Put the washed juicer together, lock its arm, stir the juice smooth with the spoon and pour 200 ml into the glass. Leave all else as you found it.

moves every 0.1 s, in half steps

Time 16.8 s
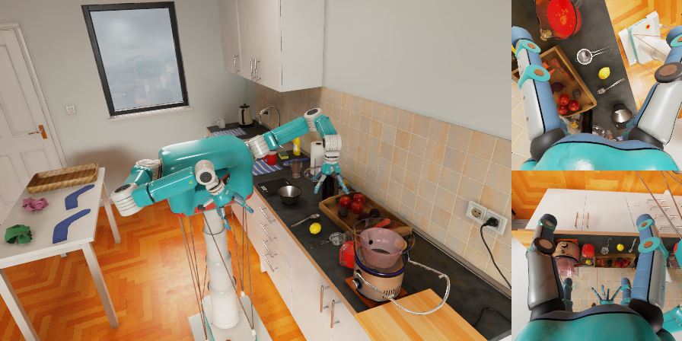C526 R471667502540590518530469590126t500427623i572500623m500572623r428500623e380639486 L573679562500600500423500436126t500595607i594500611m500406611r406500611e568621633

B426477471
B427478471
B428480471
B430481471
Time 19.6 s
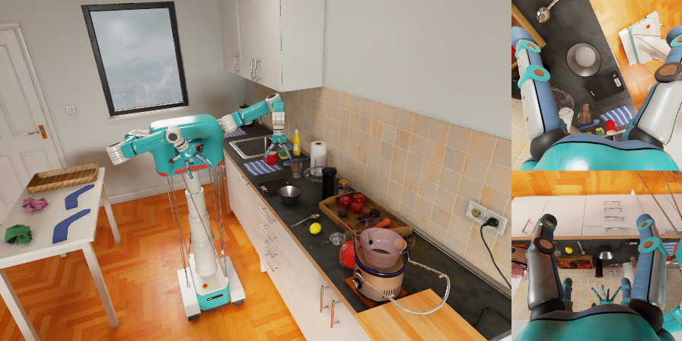C526 R419667608541590515536469588126t500427623i572500623m500572623r428500623e327639598 L525679661500600500419500441126t500595607i594500611m500406611r406500611e523621733

hold
hold
hold
hold
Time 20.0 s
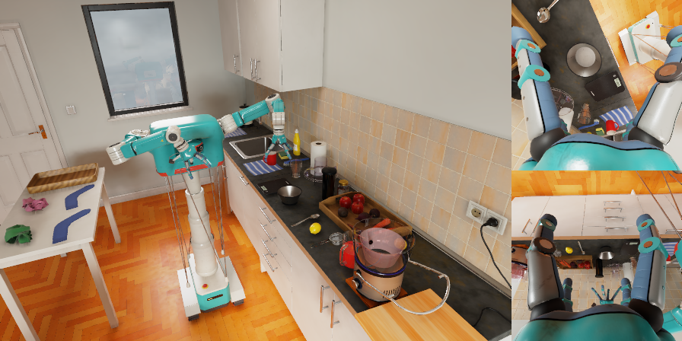C526 R419667608541590515536469588126t500427623i572500623m500572623r428500623e327639598 L525679661500600500419500441126t500595607i594500611m500406611r406500611e523621733

L508514506 B500500500
L520536507
L535560508500502500500
L545578511
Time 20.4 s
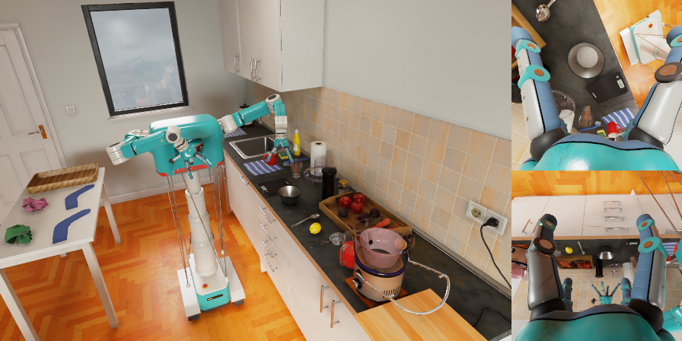C526 R419667608541590515536469588126t500427623i572500623m500572623r428500623e327639598 L529687662500600500419500441126t500595607i594500611m500406611r406500611e524623733

L547584511500502498500
L547584511500502498500
L547584511498504500500
L547586513
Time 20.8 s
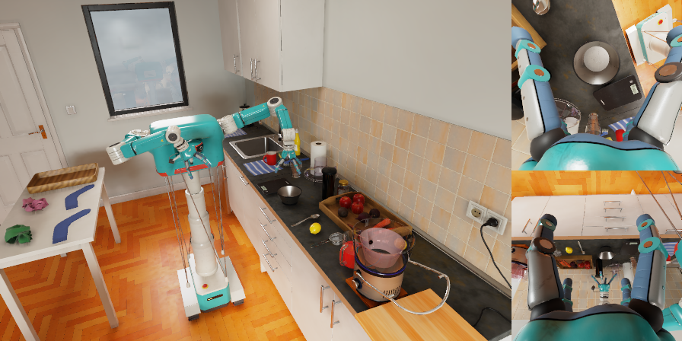C526 R419667608541590515536469588126t500427623i572500623m500572623r428500623e327639598 L539706664500600500418500443126t500595607i594500611m500406611r406500611e526627730

L547586513500502498500e506516468
L545582511500502498500
L535564508
L523544509
